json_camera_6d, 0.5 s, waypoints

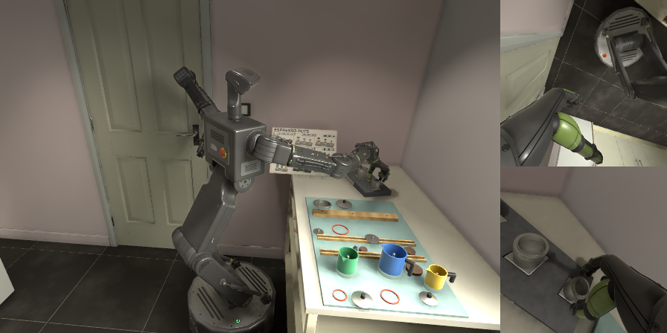R 670 71 1556, -2 90 43, 96 -9 25, 61, tips 15 10 125, 24 83 126, 6 89 126, -10 41 65, -22 40 59. L -290 -104 1692, -52 60 -61, -1 -72 -69, 96, tips 15 12 123, 21 -106 124, 4 -106 125, -13 -107 122, -28 -104 102. Base. Camera 785, 2 -91 -42
{"right": {"position": [0.670, 0.071, 1.556], "rotation": [-0.262, -0.418, 0.870, 0.965, -0.093, 0.246], "gripper": 0.061, "thumb": [0.015, 0.010, 0.125], "index": [0.024, 0.083, 0.126], "middle": [0.006, 0.089, 0.126], "ring": [-0.010, 0.041, 0.065], "little": [-0.022, 0.040, 0.059]}, "left": {"position": [-0.290, -0.104, 1.692], "rotation": [0.857, 0.353, -0.376, -0.008, -0.719, -0.695], "gripper": 0.096, "thumb": [0.015, 0.012, 0.123], "index": [0.021, -0.106, 0.124], "middle": [0.004, -0.106, 0.125], "ring": [-0.013, -0.107, 0.122], "little": [-0.028, -0.104, 0.102]}, "base": [0.000, 0.000, 0.000]}

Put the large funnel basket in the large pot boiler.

{"right": {"position": [0.638, 0.046, 1.517], "rotation": [-0.422, -0.394, 0.817, 0.906, -0.164, 0.389], "gripper": 0.086, "thumb": [0.015, -0.004, 0.125], "index": [0.024, 0.098, 0.126], "middle": [0.006, 0.097, 0.126], "ring": [-0.010, 0.040, 0.066], "little": [-0.021, 0.040, 0.059]}, "left": {"position": [-0.291, -0.104, 1.692], "rotation": [0.857, 0.353, -0.376, -0.010, -0.718, -0.696], "gripper": 0.096, "thumb": [0.015, 0.012, 0.123], "index": [0.021, -0.106, 0.124], "middle": [0.004, -0.106, 0.125], "ring": [-0.013, -0.107, 0.122], "little": [-0.028, -0.104, 0.102]}, "base": [0.000, 0.000, 0.000]}
